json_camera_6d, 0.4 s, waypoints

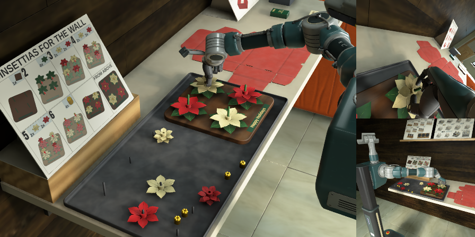R 105 -130 1685, 1 80 60, -2 -60 80, 14, tips 18 26 107, 18 66 108, 7 44 65, -10 42 58, -22 41 52. Base. Camera 955, -1 -80 -60
{"arm": {"position": [0.105, -0.130, 1.685], "rotation": [-1.000, 0.021, -0.009, -0.019, -0.600, 0.800], "gripper": 0.014, "thumb": [0.018, 0.026, 0.107], "index": [0.018, 0.066, 0.108], "middle": [0.007, 0.044, 0.065], "ring": [-0.010, 0.042, 0.058], "little": [-0.022, 0.041, 0.052]}, "base": [0.000, 0.000, 0.000]}

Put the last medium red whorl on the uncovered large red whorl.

{"arm": {"position": [0.103, -0.151, 1.664], "rotation": [-1.000, 0.021, -0.008, -0.019, -0.600, 0.800], "gripper": 0.014, "thumb": [0.017, 0.026, 0.106], "index": [0.018, 0.068, 0.107], "middle": [0.007, 0.043, 0.073], "ring": [-0.010, 0.042, 0.063], "little": [-0.021, 0.039, 0.058]}, "base": [0.000, 0.000, 0.000]}
